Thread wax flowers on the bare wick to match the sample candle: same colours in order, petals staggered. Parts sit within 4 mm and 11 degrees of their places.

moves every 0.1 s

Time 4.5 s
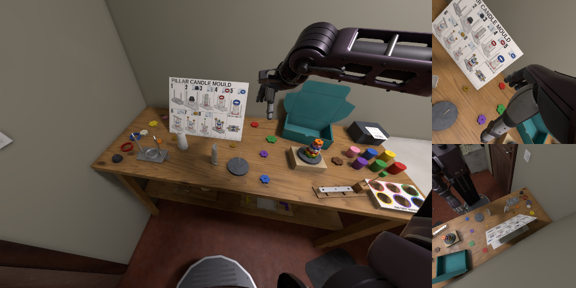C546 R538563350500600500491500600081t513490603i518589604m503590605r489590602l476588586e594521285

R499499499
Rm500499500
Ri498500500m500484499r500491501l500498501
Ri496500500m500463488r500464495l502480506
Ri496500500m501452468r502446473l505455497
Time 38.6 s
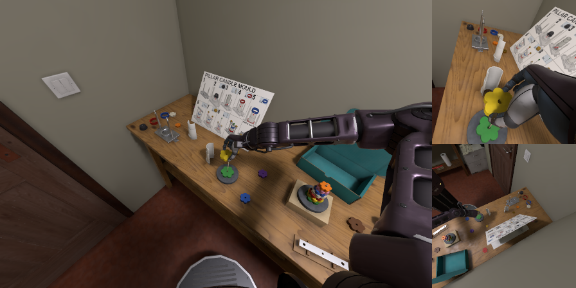C546 R512609341465593487466500594026t513513605i513564605m505538553r492535547l482535543e591542297

R505502494500495499500e509503493
Re504501497
hold
R499499499500500500500
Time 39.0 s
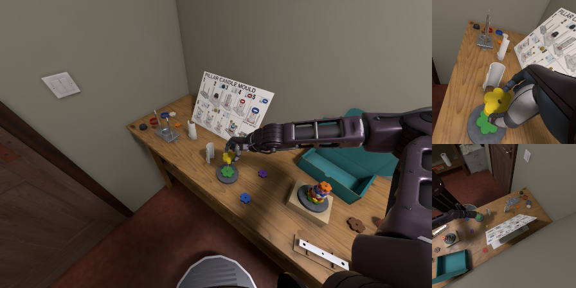C546 R514609339466593486462500593026t513513605i513564605m505538553r492535547l482535543e593543295

R499499499
R499501500
R499504501
R498507501
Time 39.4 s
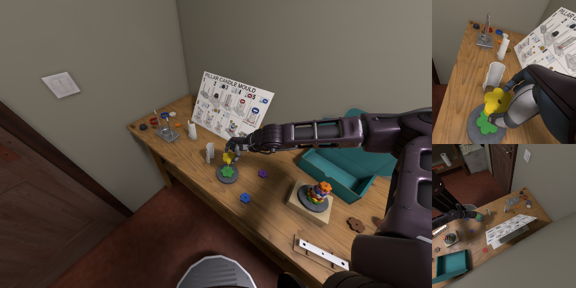C546 R514611340466593486462500593026t513513605i513564605m505538553r492535547l482535543e593543296

R498508500
R499510499
R499513499
R499519499
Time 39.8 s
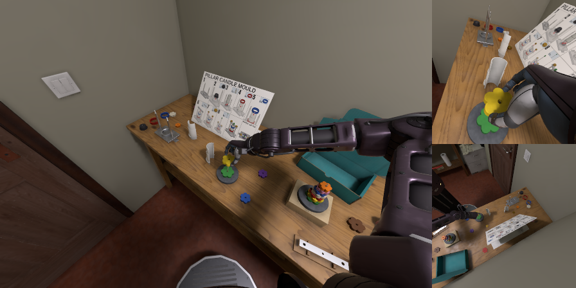C546 R513615340466593486462500593026t513513605i513564605m505538553r492535547l482535543e592546297

R499527499
R499532499
R499534499
R500529499
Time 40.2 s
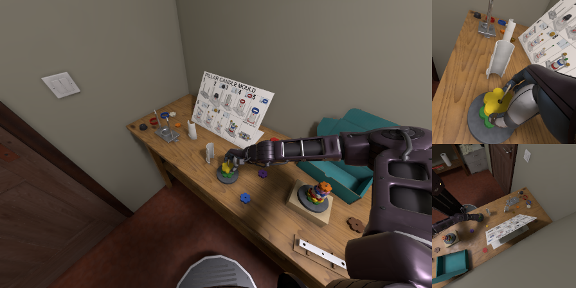C546 R513628340466593486462500593026t512513604i513564605m505538553r492535547l482535543e591555298

R499522499
R499513499
hold
hold
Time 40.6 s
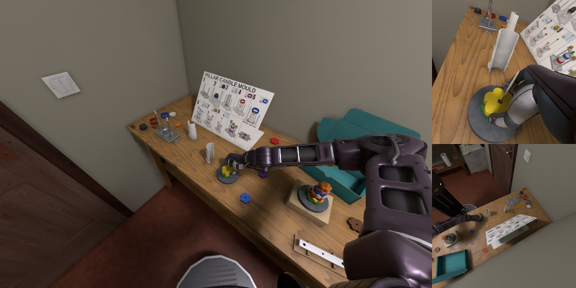C546 R513633340466593486462500593026t512513604i513564605m505538553r492535547l482535543e590560298

hold
R499500499t501508499i501493499
Rt501500500i500499500
Rt500498500i500502500
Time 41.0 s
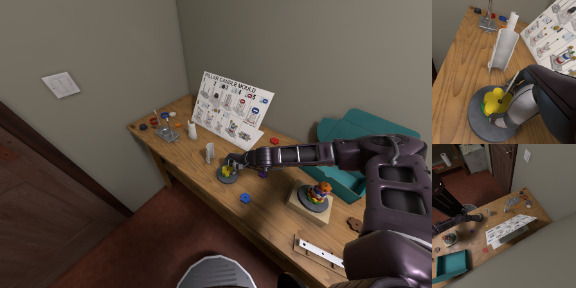C546 R513633340466593486462500593027t513512605i513565605m505538553r492535547l482535543e590560298

Rt500496500i500504500
Rt500496500i500504500
hold
Ri500502500m500499503r500499503l500498502
Rm500499506l500499502
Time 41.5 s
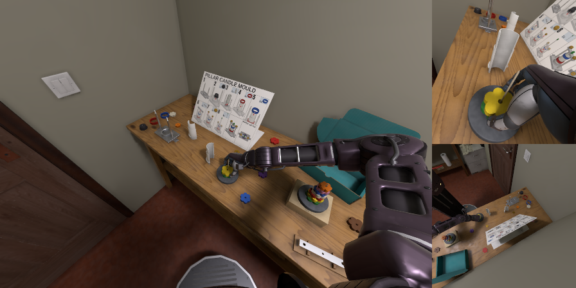C546 R513633340466593486462500593033t513508605i513570605m505537553r492535548l482535543e590561298

R500494500m500498506r500498504l500498504
R500483500m500500505r500499505
R499468499m500500504e504475499
R499455499t500501500m500501503l500500501
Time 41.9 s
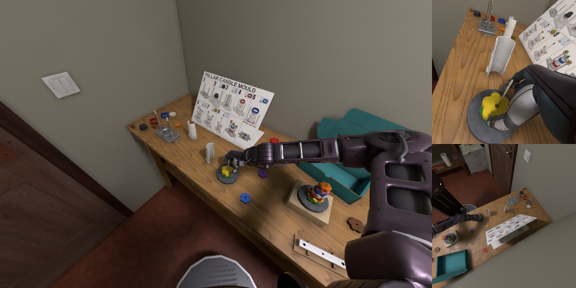C546 R513627340465593486462500593033t513507605i513570605m505536560r492533553l482533547e591556298

R502449501500502500500r500501502l501500503
R508448504500506499500e507465489
R519459510500511499500e513479484
R533476518500515499500e517495481
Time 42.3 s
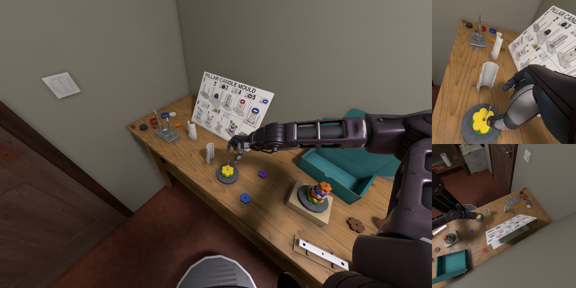C546 R517608342465593489470500595033t513508605i513570605m505537562r492534555l482533550e595543294

R543493524500517499500
R546503527501518499500
R545510528501519498500
R544515528500519498500
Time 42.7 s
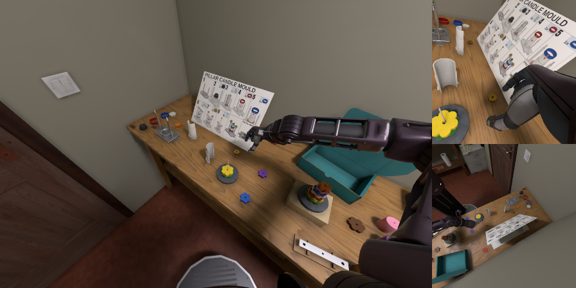C546 R535607353465594498495500600033t513508605i513570605m505537562r492534555l482533550e600546288

R543517529500519498500
R542518529500519499500
R540519530500519499500e495507507
R539521531500519498500
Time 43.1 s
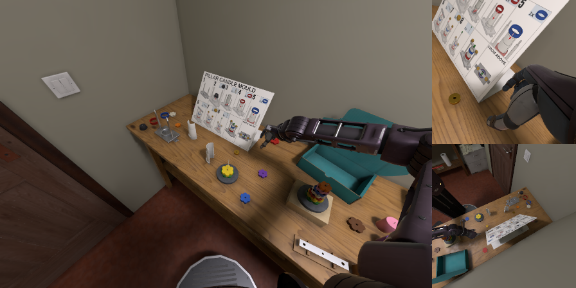C546 R553615366466594507521501598033t513508605i513570605m505537562r492534555l482533550e600549288

R538521532500519498500
R537521532500519498500
R537521533500519498500
R535521534500519498500
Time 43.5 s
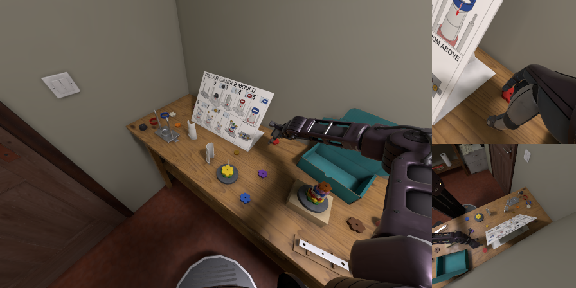C546 R569624379471595514546501589033t513508605i513570605m505537562r492534555l482533550e594554295

R530519530500517498500
R522514523501513499500
R513508514501508499500
R505503506
